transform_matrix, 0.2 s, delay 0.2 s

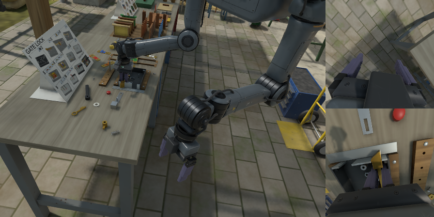R 279 -449 19, 1 0 -100, 78 -63 1, 16. L 441 253 179, 18 0 -98, 0 -100 0, 94. Base. Camera 743 565 761, -46 -61 -64, -84 54 10
right matrix: 0.631 0.776 0.008 0.279 0.776 -0.631 -0.004 -0.449 0.002 0.008 -1.000 0.019; gripper: 0.016
left matrix: 0.984 0.000 0.176 0.441 0.001 -1.000 -0.002 0.253 0.176 0.002 -0.984 0.179; gripper: 0.094
base: 0.000 0.000 0.000

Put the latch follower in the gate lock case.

right matrix: 0.604 0.797 0.006 0.282 0.797 -0.604 -0.004 -0.445 0.001 0.007 -1.000 0.052; gripper: 0.044
